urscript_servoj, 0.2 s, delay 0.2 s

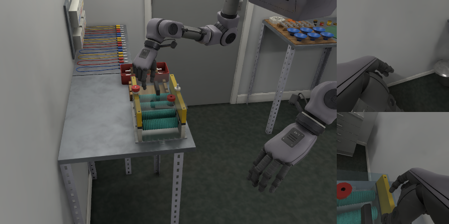R joints -12 13 122 28 -75 -24, 396 -261 209, 0 0 -100, 85 52 0, 31, tips 15 15 125, 23 78 126, 5 44 74, -11 40 66, -27 37 59. L joints -39 64 133 16 -50 52, 355 387 285, 0 0 -100, -100 0 0, 96, tips 15 12 123, 26 -105 124, 5 -106 125, -16 -106 122, -40 -102 103. Torso joints 717. Base. Camera 840 729 836, -39 -71 -58, -88 47 2
servoj([-0.2041, 0.2261, 2.1212, 0.4970, -1.3106, -0.4157]) # right
rq_move(173) # right
set_thumb([0.015, 0.015, 0.125]) # right
set_index([0.023, 0.078, 0.126]) # right
set_middle([0.005, 0.044, 0.074]) # right
set_ring([-0.011, 0.040, 0.066]) # right
set_little([-0.027, 0.037, 0.059]) # right
servoj([-0.6845, 1.1100, 2.3132, 0.2836, -0.8708, 0.9122]) # left
rq_move(0) # left
set_thumb([0.015, 0.012, 0.123]) # left
set_index([0.026, -0.105, 0.124]) # left
set_middle([0.005, -0.106, 0.125]) # left
set_ring([-0.016, -0.106, 0.122]) # left
set_little([-0.040, -0.102, 0.103]) # left
set_torso([0.717])
set_base([0.000, 0.000, 0.0000])

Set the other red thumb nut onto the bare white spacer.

servoj([-0.2487, 0.1425, 2.1729, 0.5396, -1.4003, -0.6355]) # right
set_thumb([0.015, 0.015, 0.124]) # right
set_index([0.024, 0.078, 0.126]) # right
set_middle([0.005, 0.044, 0.073]) # right
servoj([-0.6826, 1.1069, 2.3134, 0.2848, -0.8722, 0.9088]) # left
set_base([0.000, 0.000, 0.0002])
